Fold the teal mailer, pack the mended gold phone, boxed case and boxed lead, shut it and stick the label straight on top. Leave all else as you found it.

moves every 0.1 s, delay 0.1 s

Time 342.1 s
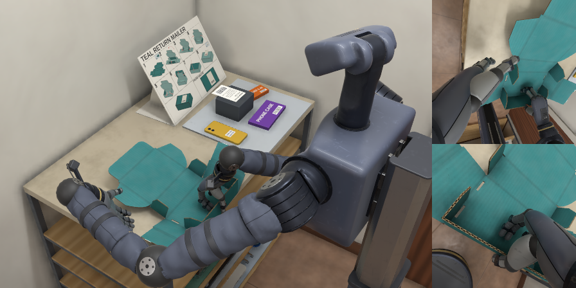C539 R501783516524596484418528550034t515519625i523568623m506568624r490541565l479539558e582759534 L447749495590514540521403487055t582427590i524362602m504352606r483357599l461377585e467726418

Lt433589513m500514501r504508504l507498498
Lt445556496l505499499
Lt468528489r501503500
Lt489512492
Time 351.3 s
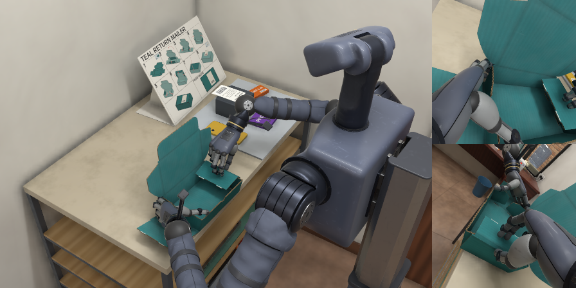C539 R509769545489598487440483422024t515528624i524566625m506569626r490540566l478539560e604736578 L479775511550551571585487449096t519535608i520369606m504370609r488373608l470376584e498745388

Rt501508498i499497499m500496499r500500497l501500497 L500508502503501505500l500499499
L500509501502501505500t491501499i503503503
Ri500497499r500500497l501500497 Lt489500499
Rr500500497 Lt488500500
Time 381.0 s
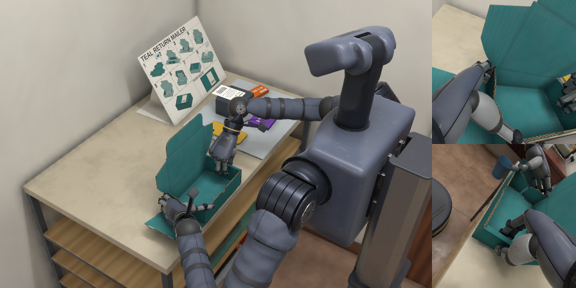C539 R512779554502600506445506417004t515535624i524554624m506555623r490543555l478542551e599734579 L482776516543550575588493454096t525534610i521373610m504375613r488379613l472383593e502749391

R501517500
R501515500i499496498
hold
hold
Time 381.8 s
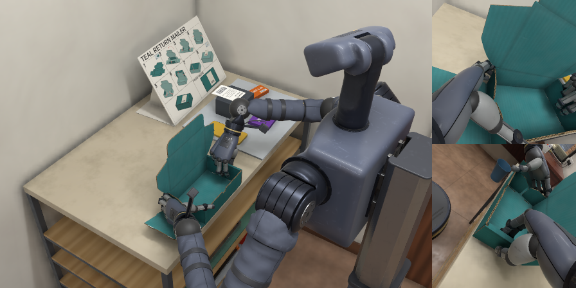C539 R512779554501600502445502416007t515534624i523556625m506556624r490543555l478542551e600734579 L481775516545551574588489454096t523535609i521374610m504375613r488379613l472383593e501749391

R498498499506500496500t500496500i500502499m500502499 L479482483493501497500t494502497i500497497m500495495r500492493l498492491e472473488
R497499497507500495500t500496500i500504500m500504500 L471480463493505504500t496502497r500493494
R496503493512500492500t500492500i501511501m500511502r500500503l500499501 L471485454494514512500l499496495
R495507491516500489500i501511501m500511502r500498507l501498505 L476492457496522518500m500499500
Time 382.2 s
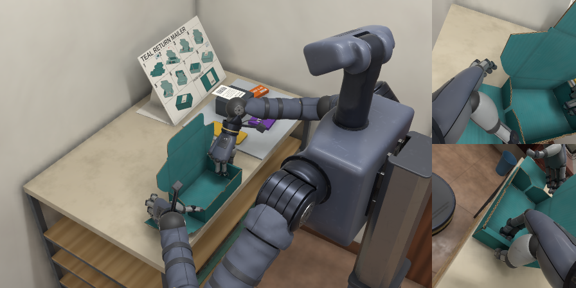C539 R512779554509598515446518418018t515528625i523561624m506561623r490543555l478542551e595732579 L471769503549560563584488447096t516536606i521371607m504370608r488370605l470377586e487730381

R496509494511501493500m500509502r500498505l501498504 L480498465497523518500
R499509499t500498500i500504501r500498507l501498506 L484502474498521517500
R501509501500500500500r500500504 L490502479498520516500
R501508500l500500504 L492502479498522516500e504500495
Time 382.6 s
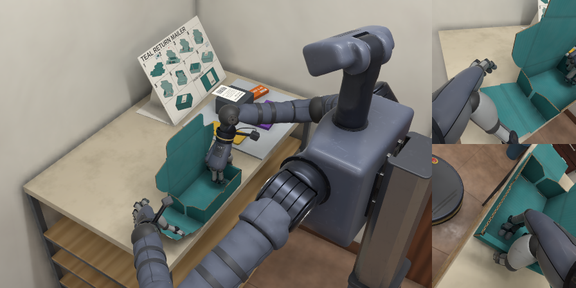C539 R511782552516596524447529420031t515523624i524569625m506569625r490541562l479539557e590732578 L465769491549574547567503426096t515536606i521371607m504369608r488370605l470376585e480715377

R501508500t500501500i500501500r500500502l500500502 L489503474499527520500e511512495
R501510501 L487506468498532523500e509510496
R501510502i501504501 L485506464497536527500
Ri501506502m501503501r500499501 L485507462497539529500
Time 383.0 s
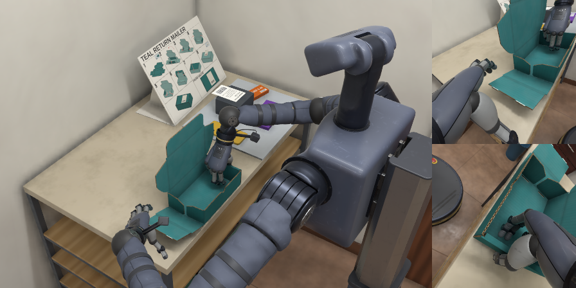C539 R510783552515596524447528420029t515522625i523566624m506567624r490541565l478539559e590733577 L459771475535591523520517403096t515536606i521371607m504369608r488370605l470376585e483716374

Rt501502500i501507502 L485510462497539529500
Ri501508502m500504501 L486514464496537527500
Rt501502500i501509502 L490526476494527521500
Rt500503499m500505501 L496542491491514513500
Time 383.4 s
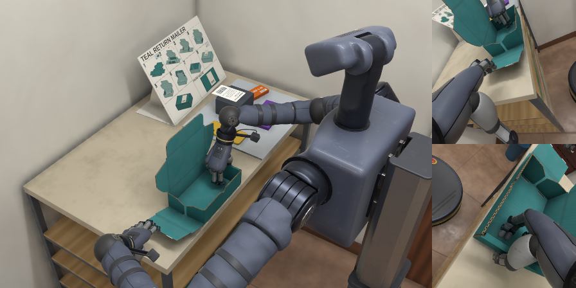C539 R510783552515596523447527420029t515523625i524566624m506568624r490540566l478539559e590733577 L453776461508599508468510406096t515536606i521371607m504369608r488370605l470376585e482713373

Ri501510502 L504536505492505506500
Ri501511503m500505502 L509516515
Rt500502500i501512502 L511497520506500498500
L513485521516500493500
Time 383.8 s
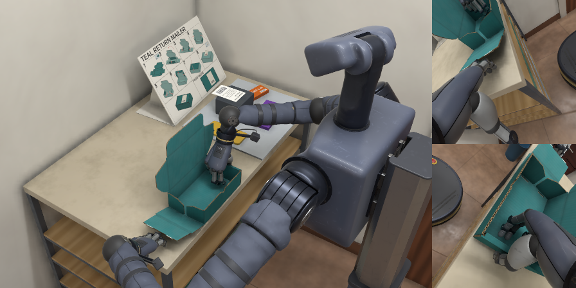C539 R510783552514596523447527420029t515524624i523566624m506569625r490540566l478539559e590733577 L456787464501600503460503408096t515536606i521371607m504369608r488370605l470376585e482720377

Ri501513502 L516479527524500489500
Ri501513502m501505502 L521477536528500488500
Ri501514503 L527478545527500488500
Ri501515503 L531481551525500488500e516535519
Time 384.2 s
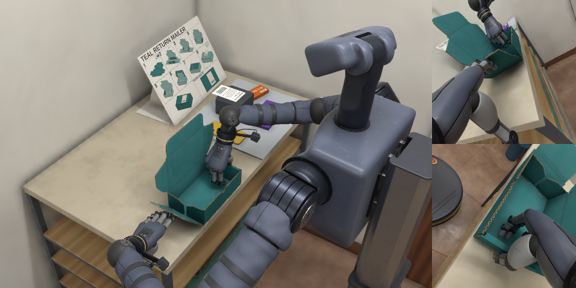C539 R510783552514596523447527420029t515524624i523567624m506569625r490540566l478539559e590733577 L464778477515592535463538415096t515536606i521371607m504370608r488370605l470376585e486726377

Rm501505503 L530487553516505491500e505531530
Ri501516502 L526493551506512497500e491523542
R501511501501500498500m500505502 L516497537501512500500i500499500
Rt499501500i501517502 L506500516
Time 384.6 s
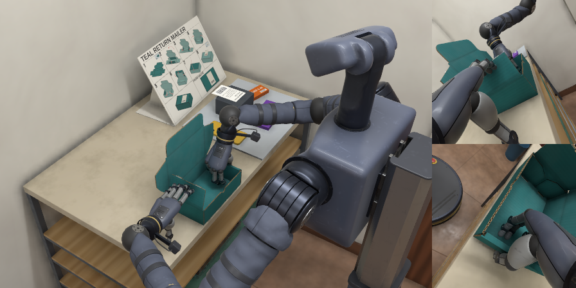C539 R510782552514596523447527420029t515524624i523567625m507570625r490540566l478539559e590733577 L477772501529582549458557430096t515536606i521370607m504371609r488370605l470376585e487739393

hold
Rt499500500i501518502 Lm500499499
L499501501
Ri502519502 Li500501500
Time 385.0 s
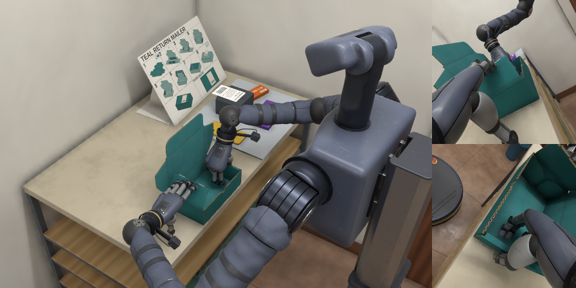C539 R511782552515596523447528420030t515524624i523567625m506570625r490540566l478539559e590733577 L478772501529582549458557430096t515536606i521370607m504370608r488370605l470376585e487740394

Lt500497503i501504504m501502502r500503502
Rt500501500i502520501 Lt500490510i502508509m501508508r499529510l500511510
Lt501483514i502517514m502512512r500573497l504546521
Ri502521501 Lt500481512i502519512m502521515r502580469l508577500
Lt500485507i501516508r504554452l508570463
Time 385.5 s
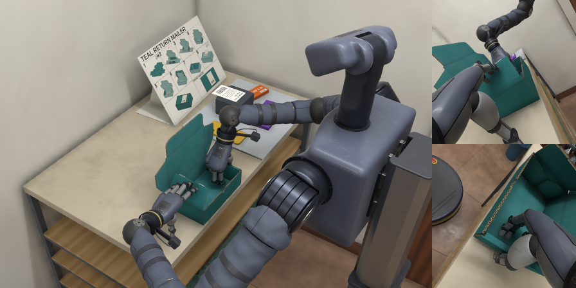C539 R511783552515596524447528420030t515524624i523568625m506570625r490540566l478539559e590733577 L478772501529582550458558430096t516524618i523382618m505377616r487425611l473407606e487740394

Ri502521502 Lm501515507r502519465l504535457
Lm501511504l501506474
Rt501500500 Li500501501m501509503l500500492
Lm500508502r500500498l501500496
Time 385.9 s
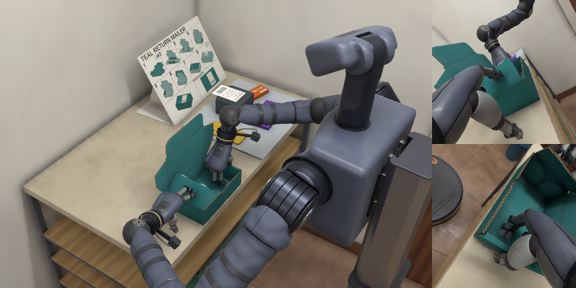C539 R511782552514596524447528420030t515524624i523569625m506570625r490540566l478539559e590733577 L478772501529582550458558430096t515512623i524393624m506391625r490460568l478461563e487740394

Ri503521502 Ll501500498
Lm500506501
Ri503522502
Rm500504502
Ri503522501
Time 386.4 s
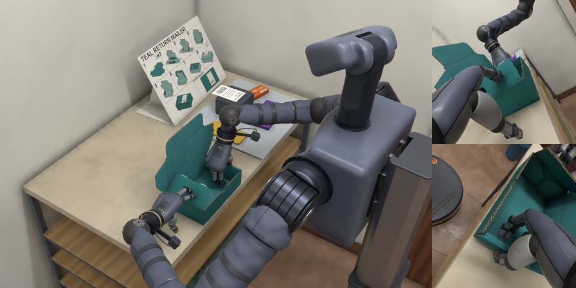C539 R511782552515596523447528420031t516524624i523569626m506571626r490540566l478539559e590733577 L478771501529582550458558430096t516512623i524394624m506395626r490460566l479461560e487740394

Rt499500500m500503502 Lm500503500
hold
Ri503523501
Rm500503501 Lm500502501
Lm500501501
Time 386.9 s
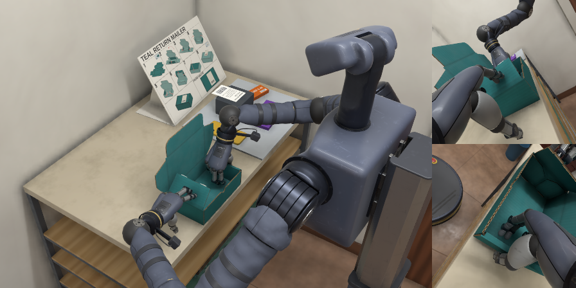C539 R511782552514596524447528420031t515524624i523569625m507570626r490540566l478539559e590733577 L478772501529582550458558430096t516512623i524394624m506396625r490460566l479461560e487740394

hold
Ri503524501
Lm500500501
Rt500499500
Ri503525500
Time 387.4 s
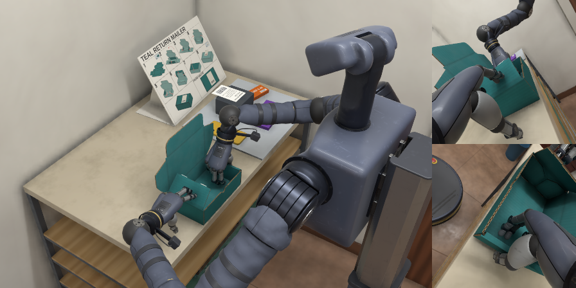C539 R511782552515596524447528420031t515524624i523569625m507571626r490540566l478539559e590733577 L478772501529582550458558430096t516512623i524394624m506395626r490460566l479461560e487740394

Lm500499499
hold
Rt500501500
Ri504524501m499502501 Lm500499500
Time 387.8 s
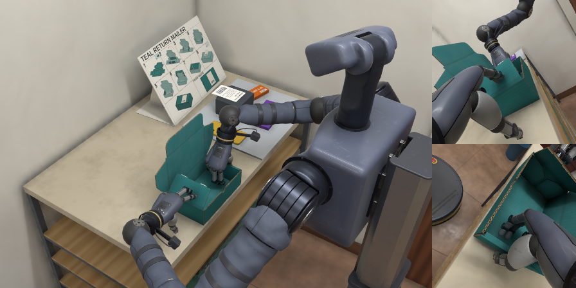C539 R511782552515596524447528420032t515524625i524570625m506571625r490540566l478539559e590733577 L478772501529582549458557430096t516512623i524394624m506395625r490460566l479461560e487740394

hold
Lm500499500
Lm500498500
Ri503524501
hold
Rm501501501
Lm500498501
hold
Ri503523502
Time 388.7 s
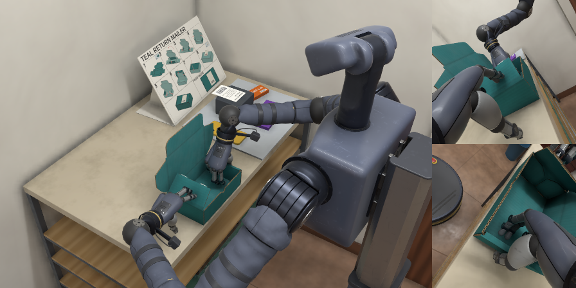C539 R510782552515596524447528420031t515524625i524570625m506570625r490540566l478539559e590733577 L478772501529582549457557430096t516512623i524394624m507394626r490460566l479461560e487740394

Lm500497500
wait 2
Rm500501500 Lm499497499
Ri502524501
hold
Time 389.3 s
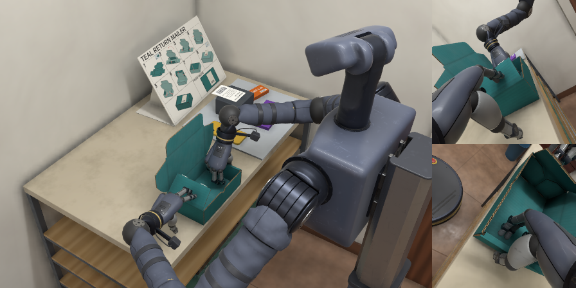C539 R510782552515596523447528420031t515524625i524569626m507571626r490540566l478539559e590733577 L478772501529582549457557430096t516512623i524394624m506394626r490460566l479461560e487740394

hold
hold
Ri503524500m500500499 Lm500498500
hold
hold
Rm500499500
hold
Rt501500499 Lm500499500
hold
hold
Rt500500501
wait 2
Rt500503500i501508502m500499500
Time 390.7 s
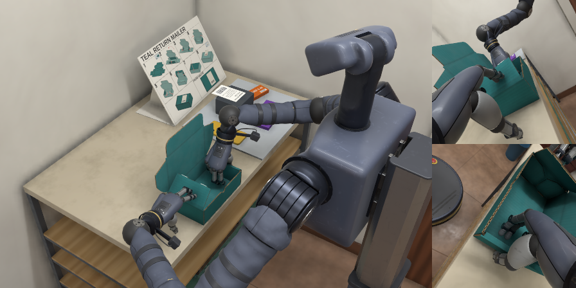C539 R510782552515596523447528420031t516523625i524570625m507570625r490540566l478539559e590733577 L478772501529582549457557430096t516512623i524394624m506393625r490460566l479461560e487740394

Rt500507498i500500501m500497499r500501498l501501498
Rt500505498r500500497
Rt500503499m500499500r500500497l501500497
Rt500503500r500500497l500500498 Lm501500500
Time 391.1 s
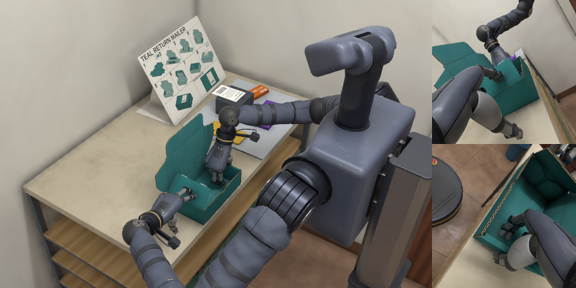C539 R510783552515596523447527420029t515523624i523567624m507567624r490540564l479540558e590733577 L477772501529582549458557430096t516512623i524394624m506393625r490460566l479461560e487740394

Rt500504500i500503501r500501498l500500498
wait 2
Rt500503500m500501501r500500501 Lm500501500
Ri500504501l500500501
Rr500500502
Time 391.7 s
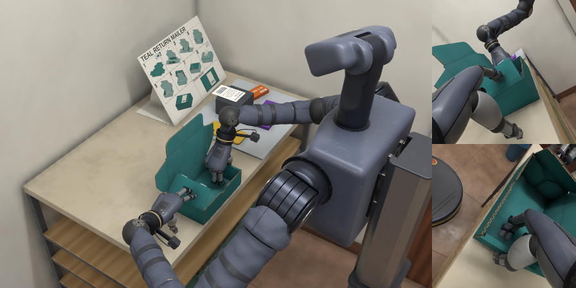C539 R510783552515596523447527420030t515522625i523567624m506568625r490541562l479540556e590733577 L477772501529582549458557430096t516512623i524394624m507393625r490460566l479461560e487740394

Rt500503499m500502500l500500502 Lm499501501
hold
Rr500500501
Rt500505499i501503501m500500501
Rt501509499i500501501m500498500r500500499l500500499
Rt501512498i500499500m500497499r500500497l501500498
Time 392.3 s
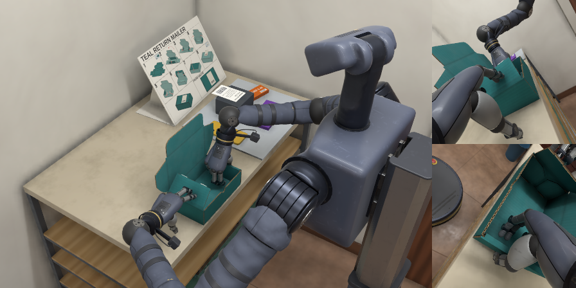C539 R510783552515596523447527420029t515523624i523567624m506567624r490541564l479540558e590733577 L478772501529582550457558430096t516512623i524394624m506393625r490460566l479461560e487740394

hold
Rt501509499i500500501r500500497l501501498
Rt500505500i501503502m500501501r499500497l500500498
Rt500504500i501504502m500502501l500500498
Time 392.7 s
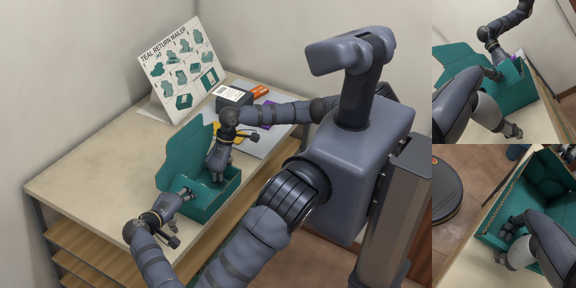C539 R510783552515596523447528420024t515525624i523564623m506565623r490541560l479540555e590733577 L478772501529582549457558430096t516512623i524394624m506394625r490460566l479461560e487740394

Rt500503500i501505502m500503501r500501498l500501498
Rt500503499r500501500l500501500
Rt500502499i501506502r500501502l500500501
Rr500500503l500499502
Rt500501500m500503501l501499502
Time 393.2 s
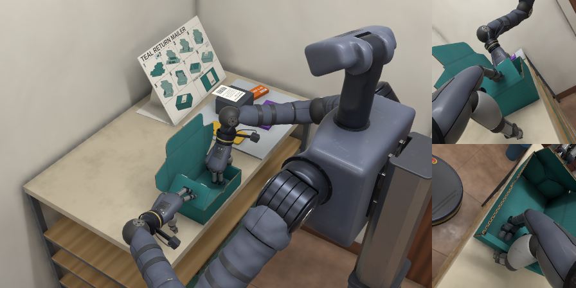C539 R510783552515596523447528420025t515524624i523564623m506565624r490542559l478541554e590733577 L478772501529582549457558430096t516512623i524394624m506393625r490460566l479461560e487740394

Rr500499502l501499502
Rt500501500i501507502m500504501r500499502
Rl500500502 Lm500501500
Rt500501500r500500502
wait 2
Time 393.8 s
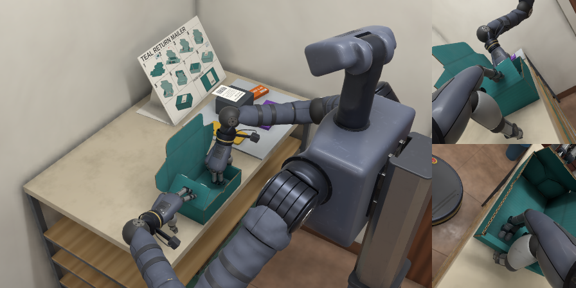C539 R510783552515596524447528420026t515523624i523563623m506566623r490541564l479540558e590733577 L477772501529582549457557430096t516512623i524394624m507393625r490460566l479461560e487740394

L500500504499501500500t499494501i500505501m500504500
Rt500501500l500500501 L501498506t499483502i500514501m500512500
Rr500500501 L502498506t500482502i500515501m500513501
L502498506498500501500t500486501i500512500m499513501
